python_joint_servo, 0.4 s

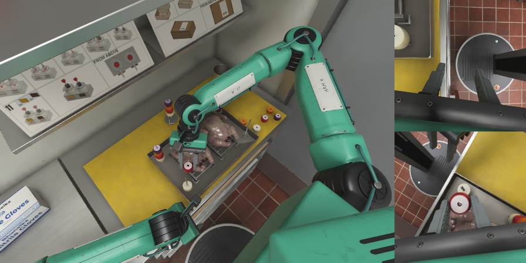R joints 102 41 -106 120 -63 65 -59, 423 -84 207, -28 33 -90, 77 64 -1, 35. L joints 84 31 -110 138 -117 54 13, 300 6 91, -7 -43 -90, -98 17 0, 49. Torso joints 744. Base. Camera 212 73 856, 38 -36 -86, -69 -72 0
right.servo_j([1.785, 0.724, -1.845, 2.098, -1.104, 1.133, -1.036])
right.gripper.move(0.035)
left.servo_j([1.459, 0.544, -1.921, 2.415, -2.048, 0.942, 0.221])
left.gripper.move(0.049)
torso.move(0.744)
base.move(0.000, 0.000, 0.000)

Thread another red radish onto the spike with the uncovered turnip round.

right.servo_j([1.764, 0.662, -1.875, 2.117, -1.154, 1.060, -0.970])
right.gripper.move(0.031)
left.servo_j([1.456, 0.543, -1.922, 2.414, -2.051, 0.942, 0.221])
torso.move(0.746)
